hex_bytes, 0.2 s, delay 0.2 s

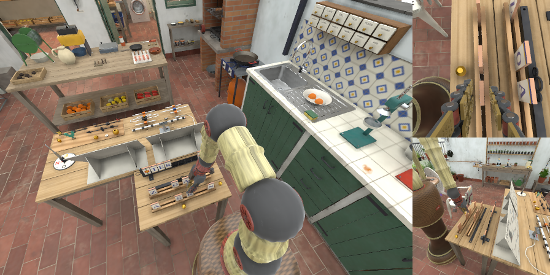R -97 965 416, -37 92 -15, -35 1 94, 26. Base. Camera 1102, 0 77 64, 100 0 0

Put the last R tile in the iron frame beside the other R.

79680A8F3800800800CD1800800800
